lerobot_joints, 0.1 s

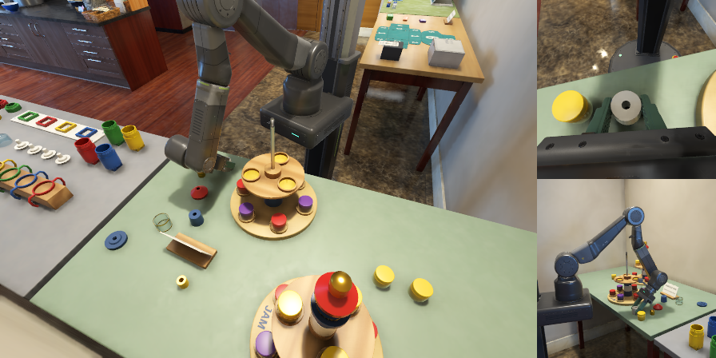R joints -2 65 88 -5 70 -4, 407 -70 24, -68 -11 -73, -17 98 1, 41. Torso joints 458. Base. Camera 799 498 626, -51 -48 -72, -66 75 -3
{"j1.pos": -2.3, "j2.pos": 64.7, "j3.pos": 87.9, "j4.pos": -5.3, "j5.pos": 70.4, "j6.pos": -4.0, "grip.pos": 37, "t1.pos": 457.9, "forward.pos": 0.0, "left.pos": 0.0, "turn_left.pos": 0.0}

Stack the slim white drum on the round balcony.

{"j1.pos": -2.3, "j2.pos": 62.9, "j3.pos": 88.3, "j4.pos": -5.1, "j5.pos": 71.8, "j6.pos": -4.0, "grip.pos": 29, "t1.pos": 458.0, "forward.pos": 0.0, "left.pos": 0.0, "turn_left.pos": 0.0}
